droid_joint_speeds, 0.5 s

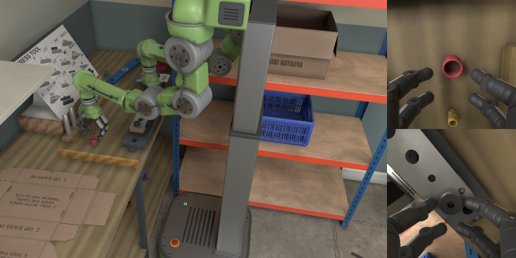R joints -6 -59 77 86 47 -130 91, 325 -173 88, 0 0 -100, 78 -62 0, 33, tips 19 -25 147, 18 25 147, -18 13 144, -18 -14 144. L joints -18 -6 60 42 140 119 -28, 507 62 47, -1 0 -100, 100 -10 -1, 47, tips 18 32 147, 18 -32 147, -18 -32 147, -18 32 146. Torso joints 754. Base. Camera -97 1131 985, 13 -78 -62, -98 -19 3

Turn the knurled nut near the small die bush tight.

[0.02, 0.33, -0.27, 0.06, 0.16, -0.23, -2.06, 0.75, 0.000, 0.005, 0.002, 0.000, -0.002, 0.002, 0.000, 0.006, 0.002, 0.000, -0.007, 0.004, 0.00, 0.00, 0.00, 0.00, 0.00, 0.00, 0.00, 0.62, 0.000, 0.000, 0.000, 0.000, 0.000, 0.000, 0.000, 0.000, 0.000, 0.000, 0.000, 0.000, 0.000, 0.000, 0.000, 0.000]
